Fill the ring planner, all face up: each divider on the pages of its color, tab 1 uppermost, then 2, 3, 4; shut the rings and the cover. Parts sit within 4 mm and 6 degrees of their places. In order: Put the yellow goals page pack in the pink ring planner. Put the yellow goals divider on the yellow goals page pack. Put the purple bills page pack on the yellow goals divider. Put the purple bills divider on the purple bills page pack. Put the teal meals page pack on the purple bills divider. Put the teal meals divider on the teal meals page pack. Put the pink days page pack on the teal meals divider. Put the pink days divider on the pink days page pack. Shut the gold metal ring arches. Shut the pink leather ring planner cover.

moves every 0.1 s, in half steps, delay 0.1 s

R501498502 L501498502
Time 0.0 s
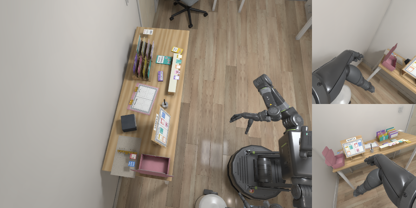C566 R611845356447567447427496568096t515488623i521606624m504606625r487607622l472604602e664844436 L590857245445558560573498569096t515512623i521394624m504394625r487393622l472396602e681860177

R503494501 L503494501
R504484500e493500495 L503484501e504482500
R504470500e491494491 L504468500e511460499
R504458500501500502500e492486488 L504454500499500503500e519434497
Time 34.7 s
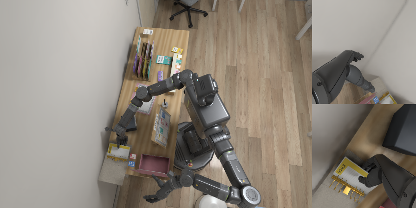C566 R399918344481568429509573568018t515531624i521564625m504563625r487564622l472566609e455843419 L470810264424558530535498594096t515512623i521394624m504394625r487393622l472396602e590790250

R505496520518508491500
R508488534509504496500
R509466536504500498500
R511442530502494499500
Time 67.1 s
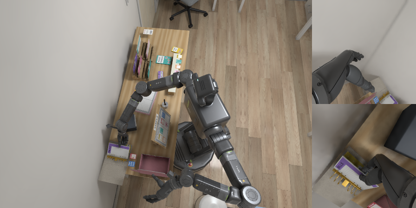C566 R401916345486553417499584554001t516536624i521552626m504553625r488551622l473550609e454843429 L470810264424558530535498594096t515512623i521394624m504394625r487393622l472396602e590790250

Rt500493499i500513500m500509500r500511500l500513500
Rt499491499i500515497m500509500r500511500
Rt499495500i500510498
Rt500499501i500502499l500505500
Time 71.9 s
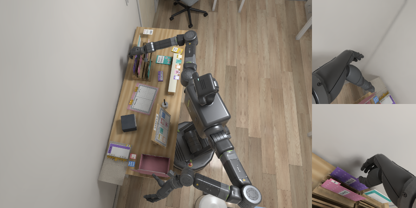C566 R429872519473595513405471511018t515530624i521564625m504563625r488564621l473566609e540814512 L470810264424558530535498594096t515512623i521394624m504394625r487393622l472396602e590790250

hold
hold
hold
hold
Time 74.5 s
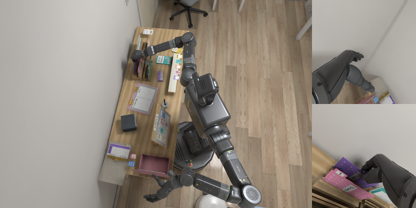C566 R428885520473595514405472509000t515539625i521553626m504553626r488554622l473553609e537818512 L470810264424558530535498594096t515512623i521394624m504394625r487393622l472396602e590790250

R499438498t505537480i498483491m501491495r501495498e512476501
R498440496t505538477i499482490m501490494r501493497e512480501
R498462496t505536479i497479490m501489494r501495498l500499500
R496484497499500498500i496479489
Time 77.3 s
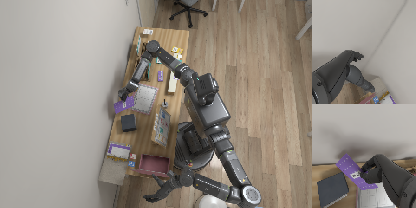C566 R413874420498593463425523562000t517543623i522554625m505552625r488550621l472550609e473810489 L470810264424558530535498594096t515512623i521394624m504394625r487393622l472396602e590789250

R485514383470526484500e439506421
R483518384472526485500
R481520384472526485500
R482526386472524483500
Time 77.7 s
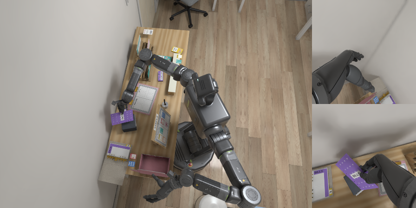C566 R410878396500584446441543568000t517543623i522554625m505552625r488550621l472550609e460812473 L470810264424558530535498594096t515512623i521394624m504394625r487393622l472396602e590790250

R481534389470524484500
R481546393472524483500
R481556398472526483500e476542420
R481566402472526483500
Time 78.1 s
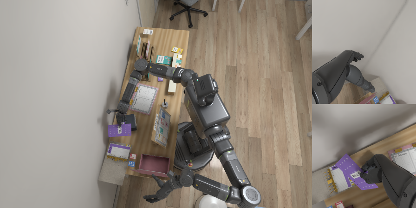C566 R406884373499573431459562566000t517543623i522554625m505552625r488550621l472550609e453819457 L470810264424558530535498594096t515512623i521394624m504394625r487393622l472396602e590790250

R481572407472526485500
R484576417473524486500
R485574429476520487500
R491566449481516489500
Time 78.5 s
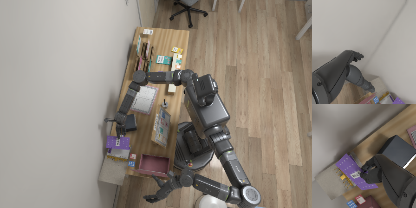C566 R402898353494559420478578559000t517543623i522554625m505552625r488550621l472550609e451830441 L470810264424558530535498594096t515512623i521394624m504394625r487393622l472396602e590790250

R492554466488512493500
R496534482492508497500
Rt501534481r501497499
R500502500
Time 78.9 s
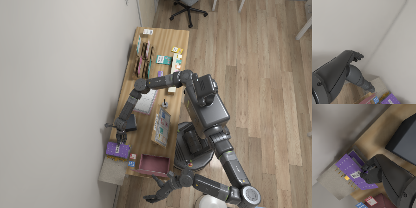C566 R401909344490552415488584553000t517543623i522554625m505552625r488550621l472550609e453839432 L470810264424558530535498594096t515512623i521394624m504394625r487393622l472396602e590790250

hold
hold
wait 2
R503498505
R502496508
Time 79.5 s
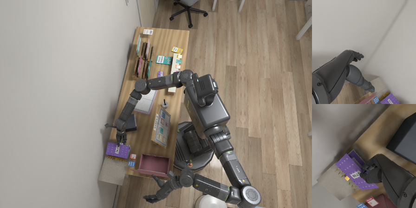C566 R400909344490551415488584552000t516543624i522554625m505552625r488550621l472550609e453839432 L470810264424558530535498594096t515512623i521394624m504394625r487393622l472396602e590790250

R502496508
hold
hold
hold
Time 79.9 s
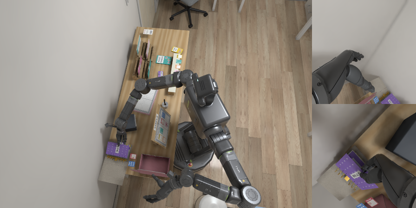C566 R401909345490552415488584552000t516543624i522554625m505552625r488550621l472550609e453839433 L470810264424558530535498594096t515512623i521394624m504394625r487393622l472396602e590790250

R501502502499500498500
R502506504496502497500
R502510504
R502510504
R501510502
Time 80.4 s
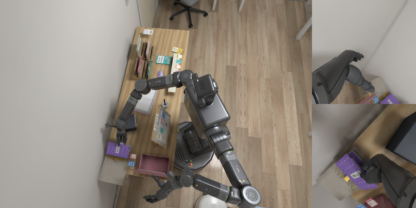C566 R401911345490551414489585552000t516543624i522554625m505552625r488550621l472550609e453840433 L470810264424558530535497594096t515512623i521394624m504394625r487393622l472396602e590790250

R501512502
R501516502
R501518502
R501512502
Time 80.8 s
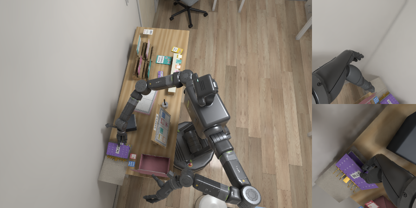C566 R401913345490550414489585551000t516543624i522554625m505552625r488550621l472550609e454842432 L470810264424558530535498594096t515512623i521394624m504394625r487393622l472396602e590790250

Rt501534481i497476487m499491495
hold
hold
Rt500518492i498487495m501495498r500498499
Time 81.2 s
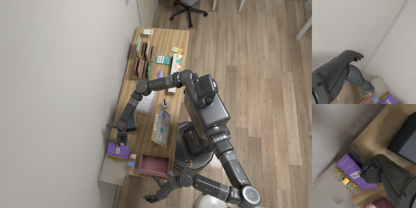C566 R401915345490550414489585551000t516543624i522554625m504552625r488550621l472550609e454843431 L470810264424558530535498594096t515512623i521394624m504394625r487393622l472396602e590790250

Rt501500500i500500501m501500500r500499500
Rt500499500i500501500m501501500r500501500l500501500
Rt500499500i501501500m500502500r500502500l500502500
Rt500499499i500502499m501502500r500503500l500503500
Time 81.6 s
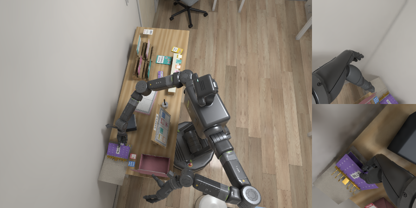C566 R401915345490550414489585551000t516540624i521555626m504553625r488550621l472550609e454843431 L470810264424558530535498594096t515512623i521394624m504394625r487393622l472396602e590790250

Rt500498499i500503499m501503499r500504500l500504500
Rt499490500i500509499m500508500r500511500l500511500
Rm499508501r500509500
Ri500505500r500508501
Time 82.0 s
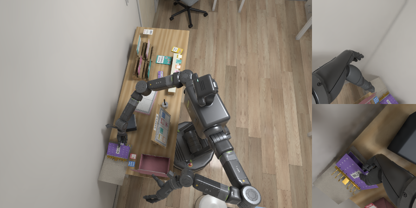C566 R401915345490550414489585551006t516537624i522560625m505557624r488555621l472556609e454843431 L470810264424558530535498594096t515512623i521394624m504394625r487393622l472396602e590790250

Rm500503500l500505500
R501498502505502497500e498492487
R501498502513506494500m500501500r499501500e497486475
R502498499520512490500
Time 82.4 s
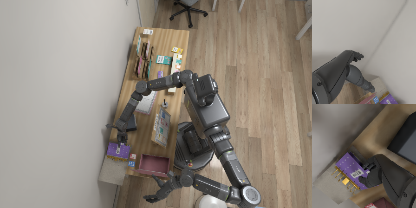C566 R401915345489551415490585552019t515530624i522565625m504563625r488563622l472565609e454843430 L470810264424558530535498594096t515512623i521394624m504394625r487393622l472396602e590790250

R502502499527516487500
R503502496532518484500
R500500496534518483500
R502502499532518484500
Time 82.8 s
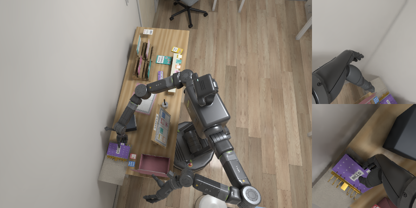C566 R401916345487566426502575566019t515530624i522565625m504564625r487564622l472565609e454839420 L470810264424558530535498594096t515512623i521394624m504394625r487393622l472396602e590790250

R503502505530516488500
R506500517522512491500i499499500
R508498530
R508494539
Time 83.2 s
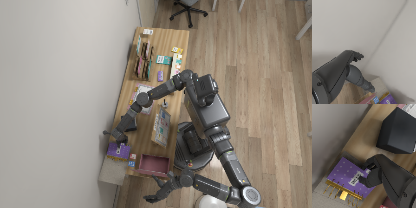C566 R401917345486580442516560579019t515530624i521564625m504564625r487564622l472565609e457838405 L470810263424558530535497594096t515512623i521394624m504394625r487393622l472396602e590789250

R509488540i500499500
R509470531e480476550
R508446521500498500500
R512418516501490502500
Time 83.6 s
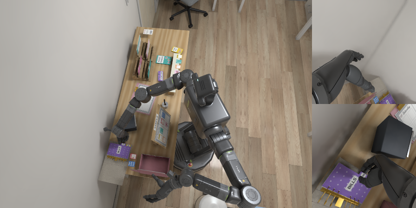C566 R402915353486581443517559579018t515530624i521563625m504564625r487564622l472565609e454836415 L470810264424558530535498594096t515512623i521394624m504394625r487393622l472396602e590789250

R525400523502478504500
R533396540505468506500
R536402556506462508500e488436584
R534418574509460509500e497440593
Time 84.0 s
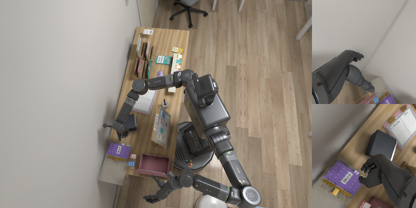C566 R406898357491582443505558582018t515530624i521563625m504564625r487564622l472565609e450826428 L470810263424558530535497594096t515512623i521394624m504394625r487393622l472396602e590790250

R532432591511460508500e505448596
R527450605512462507500e515460604
R521460615513464509500e522468605
R516476619513468509500e531476605
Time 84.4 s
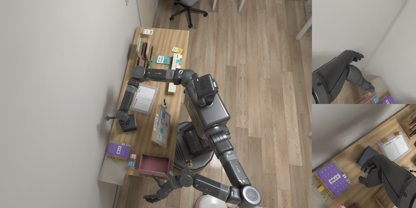C566 R413884373500585448480551583018t515530624i521563625m504564625r487564622l472565609e450815447 L470810264424558530535498594096t515512623i521394624m504394625r487393622l472396602e590789250

R513478623514470511500e538480600
R511480622512472512500e544480599
R511490622514472511500
R511494622514472511500
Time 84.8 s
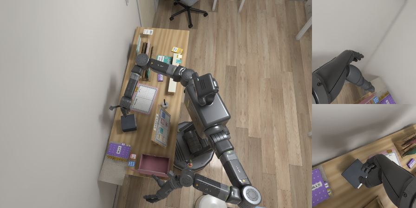C566 R415880397504590456459542581018t515530624i521563625m504564625r487564622l472565609e457810467 L470810264424558530535498594096t515512623i521394624m504394625r487393622l472396602e590789250

R511484622512472512500
R512486624513472514500
R513482621513472514500
R514478620513470514500
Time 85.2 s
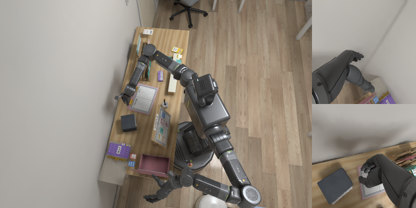C566 R417878421504593465441531575018t515530624i521563625m504564625r487564622l472565609e470811486 L470810264424558530535498594096t515512623i521394624m504394625r487393622l472396602e590790250

R517474616513468514500
R519470616514466515500
R521466615514464515500
R522466614513466514500
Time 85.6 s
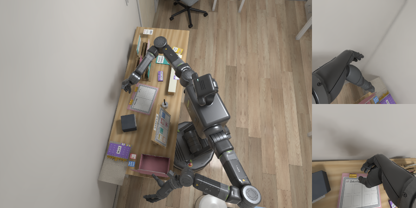C566 R420874445501596474424518562018t515530624i521563625m504564625r487564622l472565609e490812502 L470810264424558530535498594096t515512623i521394624m504394625r487393622l472396602e590790250

R523466616513468514500
R521472616513470514500e617520529
R521478616514474511500e608524520
R520484617514478511500
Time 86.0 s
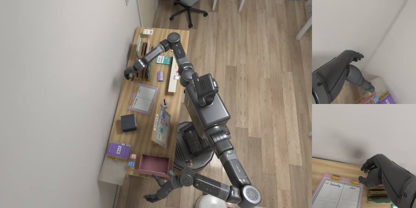C566 R424867468496598482411505545018t515530624i521563625m504564625r487564622l472565609e513815511 L470810264424558530535498594096t515512623i521394624m504394625r487393622l472396602e590790250

R518488618513480509500
R517494621513482509500
R515496622513484509500e562512499
R515500622513488509500e552514497
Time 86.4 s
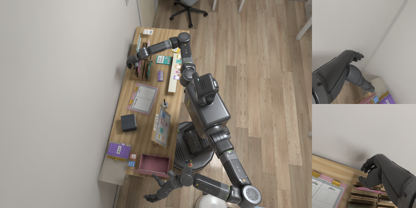C566 R427865492492599490405495532018t515530624i521563625m504564625r487564622l472565609e530818513 L470810264424558530535498594096t515512623i521394624m504394625r487393622l472396602e590790250

R514504620512490507500e538510497
R514508620514490506500e530508497
R513510621514490506500
R508508594512492505500
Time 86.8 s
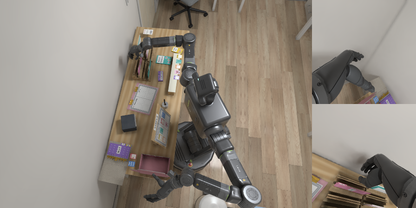C566 R430866516487599497404488524018t515530624i521563625m504564625r487564622l472565609e538820512 L470810264424558530535498594096t515512623i521394624m504394625r487393622l472396602e590790250

R503502552506496504500
hold
hold
R500498496
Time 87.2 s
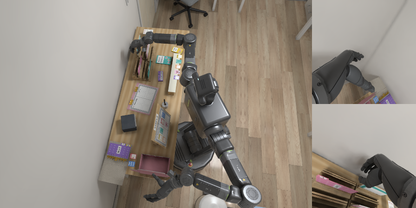C566 R431867529484599501403484520018t515530624i521563625m504564625r487564622l472565609e539821512 L470810265424558530535498594096t515512623i521394624m504394625r487393622l472396602e590790250

hold
hold
R497500495
R496500493
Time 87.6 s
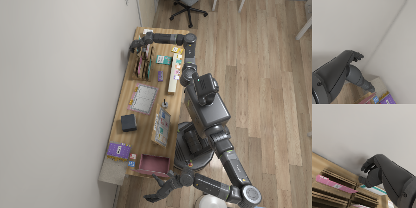C566 R431867529484599501403484520018t515530624i521563625m504564625r487564622l472565609e539821512 L470810264424558530535498594096t515512623i521394624m504394625r487393622l472396602e590790250

hold
hold
hold
R503504543505498502500
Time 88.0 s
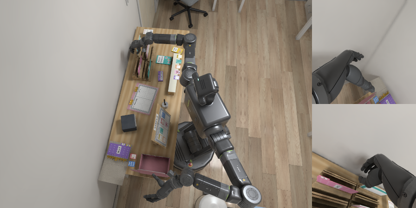C566 R431867529484599501403484520018t515530624i521563625m504564625r487564622l472565609e539821512 L470810264424558530535498594096t515512623i521394624m504394625r487393622l472396602e590790250

R508510590509496505500
R513514621512494507500e484526499
R513516621512494507500
R512518619512494507500
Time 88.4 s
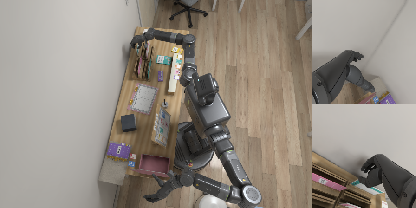C566 R433869546481598506403480516018t515530624i521563625m504564625r487564622l472565609e537823512 L470810264424558530535498594096t515512623i521394624m504394625r487393622l472396602e590790250

R510520611512494505500
R507522592512496505500
R505520569509498505500
R503512538
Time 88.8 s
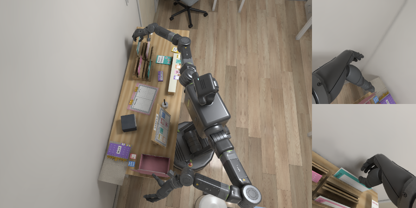C566 R434874566476596512404475511018t515530624i521563625m504564625r487564622l472565609e529828511 L470810265424558530535498594096t515512623i521394624m504394625r487393622l472396602e590790250

hold
R499498498502500499500
hold
hold
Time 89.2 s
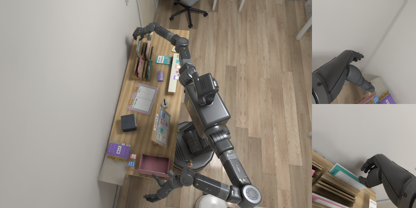C566 R434875570476596513404474511018t515530624i521563625m504564625r487564622l472565609e525829511 L470810264424558530535498594096t515512623i521394624m504394625r487393622l472396602e590790250

R499512498
R499526498501500502500
R499534498
R498534496
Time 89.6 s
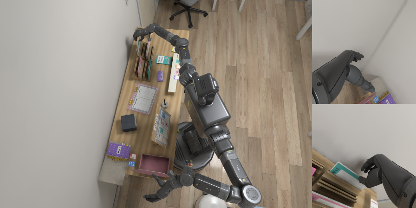C566 R434878570475596513404474511018t515530624i521563625m504564625r487564622l472565609e525830511 L470810264424558530535498594096t515512623i521394624m504394625r487393622l472396602e590790250

R498530496
R498526496t500502500i500498500m500497500r500497500l500497500
R501518497t500504500i500496500m500495500r500494500l500494500
R501508497i500496500m500495500
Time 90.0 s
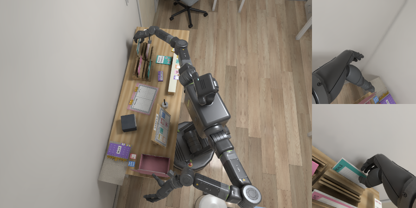C566 R434885570475596513404473511016t515531624i521562625m504562625r487562622l472564609e524834510 L470810264424558530535498594096t515512623i521394624m504394625r487393622l472396602e590790250

Rt500504500i500496500m500495500r500494500l501494500
R498498496t500503500i500496500m500495500r500494500l501494500
Rt500503500i500496500m500495500r500494500l500494500
Rt499504500i500495500m500494500r500495500
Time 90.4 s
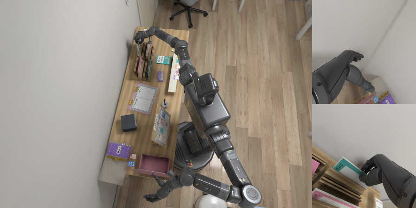C566 R435886570475596513404473511006t516535624i521557625m504556626r487555622l473556609e524834509 L470810264424558530535498594096t515512623i521394624m504394625r487393622l472396602e590790250

Ri500495500
R499494498t499500500m500499500l500499500
R499474498t502514495i500494497m500496497r501496498l500497500
R499450498t504529486i499487493m501493495r501494497
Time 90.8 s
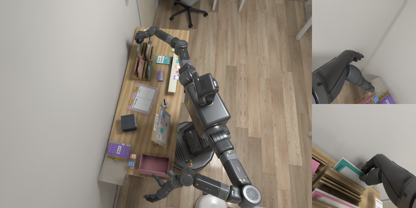C566 R435885570475596513404474510001t515536625i521552625m504552626r487552623l472553609e524834509 L470810264424558530535498594096t515512623i521394624m504394625r487393622l472396602e590790250

R498436496t506538479i499483490m501490494r502493497
R498438496t505536480
R498460496502500499500i499480490m500490495r501496498
Rt503533482i500477489m500490495r500499499l500499500
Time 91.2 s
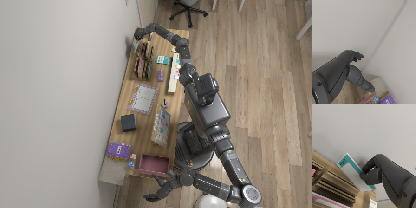C566 R435874570475596514404474510000t517541623i519554625m504551624r488547620l472550609e526829511 L470810264424558530535498594096t515512623i521394624m504394625r487393622l472396602e590790250

Rt503532482i500477488
R497498499r500499500
hold
R497490486498500501500
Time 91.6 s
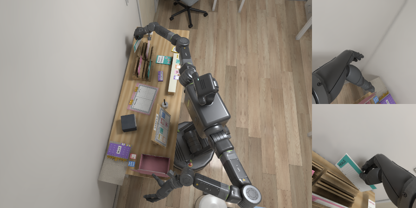C566 R434874570475596514404474510000t517541623i521554625m504550625r488548621l472549609e526829511 L470810265424558530535498594096t515512623i521394624m504394625r487393622l472396602e590790250

R495478462495502498500
R492466435492502497500
R490460407488504495500
R487462393487506495500
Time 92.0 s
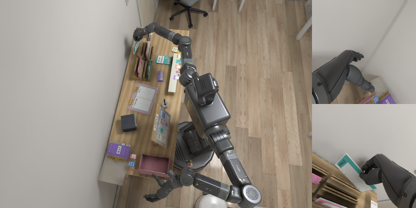C566 R434870562476597510404475512000t517541623i521554625m504550625r488548621l472549609e530827511 L470810265424558530535498594096t515512623i521394624m504394625r487393622l472396602e590790250

R485464383484506495500t501532482r500498499
R485466383484506495500e525476501
R485468383483506493500e518480500
R483470384483508493500e507482501
